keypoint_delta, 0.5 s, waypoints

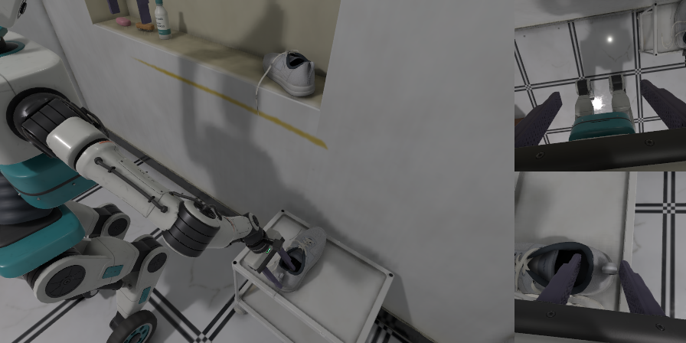R 109 889 457, 50 86 -13, -62 24 -75, 62. L -331 210 830, 0 100 0, 79 0 -61, 128. Camera 1369, 1 68 73, 100 -2 0

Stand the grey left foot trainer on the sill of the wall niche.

R502504499477509470526490530 L500500500
